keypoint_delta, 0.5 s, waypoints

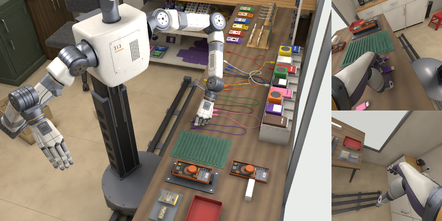R -417 865 781, 0 100 0, 67 0 -74, 96, tips 15 -12 123, 21 106 124, 4 106 125, -13 107 122, -28 104 102. L 76 1241 1296, -34 94 8, 23 0 97, 12, tips 18 -28 106, 18 -66 107, 6 -43 74, -10 -40 66, -21 -39 59. Base. Camera 1237, -4 66 75, 100 6 0

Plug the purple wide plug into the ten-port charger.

R500500499 L500500500499501494502501506t499498501i500505501m500500500r500500500l500500500 B500501500
